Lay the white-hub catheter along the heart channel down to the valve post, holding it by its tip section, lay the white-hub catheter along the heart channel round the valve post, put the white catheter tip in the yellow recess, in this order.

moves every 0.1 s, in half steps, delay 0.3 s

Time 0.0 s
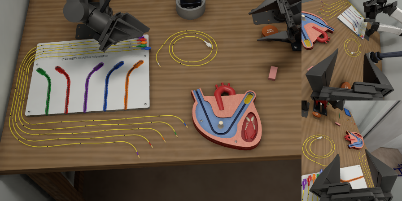C559 R479703425581536454486435425075 L553702422409540495478462590075

hold
R500500500498496506500
R500500500493490514495
R500500498489484522500
R500500500485480525496
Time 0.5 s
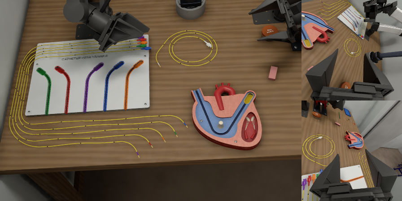C559 R479703425581537455488435425075 L553702422409540495479462590075

R502504502483478527500
R502508502483476529497
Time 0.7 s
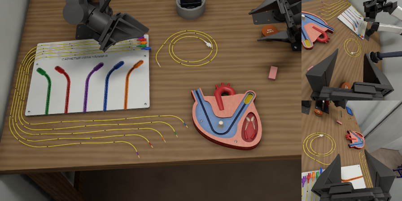C559 R479703425581541458496432427070 L553702422409540495478462590075

R500514502483476529500
R500516504483476529497
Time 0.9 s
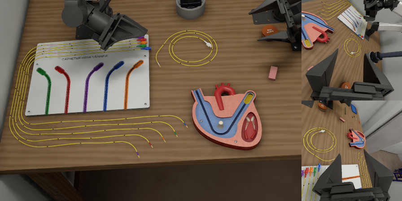C559 R479704425580546461507428431066 L553702422409540495478462590075

R500518506483476529500
R500518504483476529497
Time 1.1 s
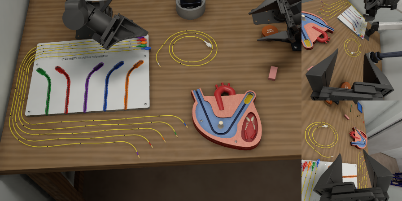C559 R479705426578551465520426436063 L553702422409540495478462590075

R500520504481478529500
R502522504481478529497
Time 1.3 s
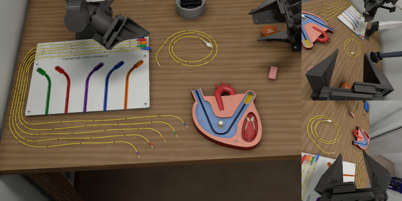C559 R479707426576557468532425442060 L553702422409540495478462590075

R502524504481476529500
R502524500481476529496
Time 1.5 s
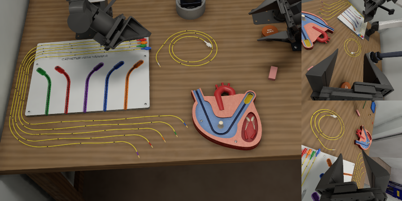C559 R479709427572562470543425449057 L553702422409540495478462590075

R502524500481478529500
R502524500481478529497
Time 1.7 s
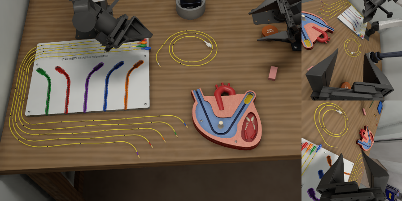C559 R479712428568567472554427458054 L553702422409540495478462590075

R502526500481476529500
R504528498479476529497
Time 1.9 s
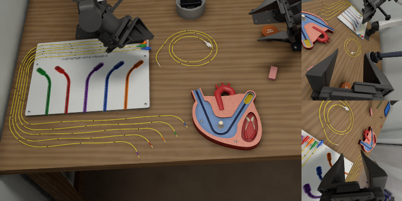C559 R479715428564572473564431466050 L553702422409540495478462590075

R504532500481476529500
R502536502481476529497
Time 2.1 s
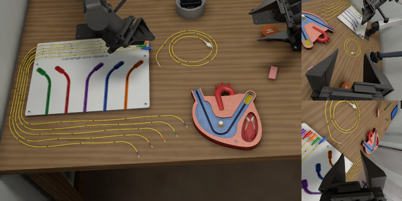C559 R479718429558577474573436475047 L553702422409540495478462590075

R500540504483476529500
R500540506483476529496
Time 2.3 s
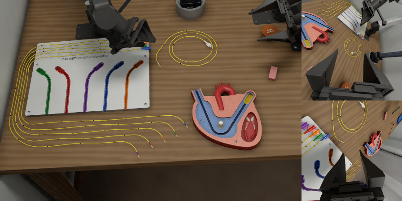C559 R480721429553581474581443485044 L553702422409540495478462590075

R500542506485476531500
R500540504485476531497
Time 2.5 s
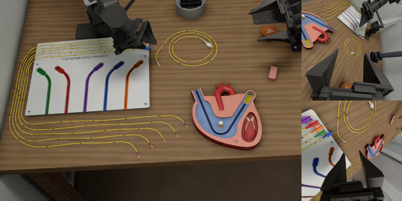C559 R480724429547584472587450495041 L553702422409540495478462590075

R502536502485476529500
R502534500483476529497
